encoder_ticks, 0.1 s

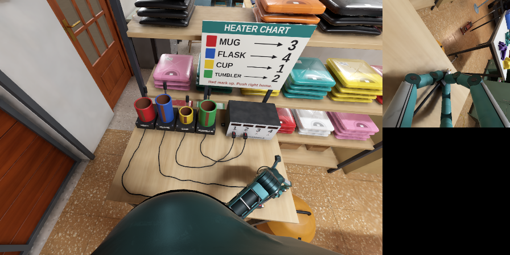R joints 64 4 108 9 -73 93, 227 -436 24, -25 -67 -70, -93 -3 36, 9, tips 0 -16 151, 4 2 144, -15 9 151. Torso joints 707. Base. Camera 102 -12 733, 59 -10 -80, -17 -99 0
2776,2096,3278,2152,1213,3105,9,0,-16,151,4,2,144,-15,9,151,707,0,0,2048

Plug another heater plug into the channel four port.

2779,2098,3289,2159,1199,3097,14,0,10,134,-12,-7,133,17,-12,124,707,0,0,2048
